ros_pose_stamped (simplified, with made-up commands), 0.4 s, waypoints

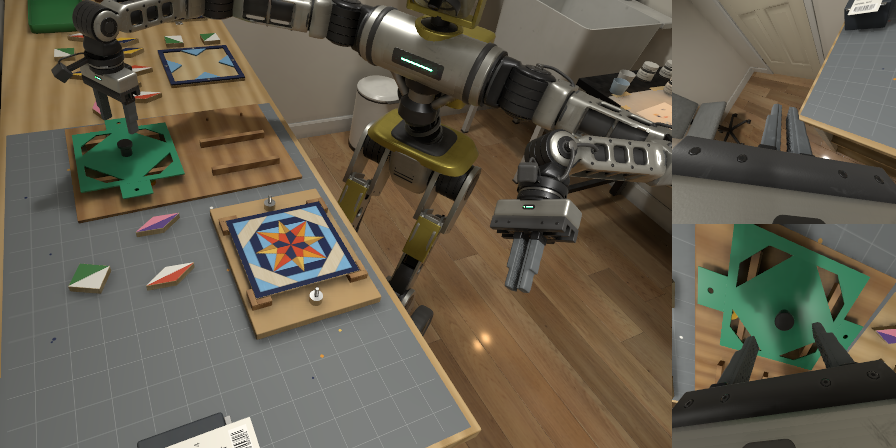R 516 -467 117, 0 0 -100, 4 -100 0, 70. L 489 375 221, 83 23 -52, -14 -80 -59, 8. Base. Camera 1027 354 725, -64 -34 -69, -56 82 12
right_pose: {position: {x: 0.5157, y: -0.4668, z: 0.1171}, orientation: {x: -1.000, y: -0.020, z: 0.000, w: 0.002}}
right_gripper: {position: 0.0700}
left_pose: {position: {x: 0.4893, y: 0.3754, z: 0.2212}, orientation: {x: -0.845, y: 0.207, z: -0.429, w: 0.241}}
left_gripper: {position: 0.0082}
base: {forward: 0.0000, left: 0.0000, turn_left: 0.000}

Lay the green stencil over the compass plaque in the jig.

right_pose: {position: {x: 0.5151, y: -0.4672, z: 0.0516}, orientation: {x: -1.000, y: -0.020, z: 0.000, w: -0.003}}
right_gripper: {position: 0.0501}
left_pose: {position: {x: 0.4893, y: 0.3756, z: 0.2211}, orientation: {x: -0.845, y: 0.207, z: -0.429, w: 0.241}}
left_gripper: {position: 0.0091}
base: {forward: -0.0003, left: 0.0000, turn_left: 0.000}
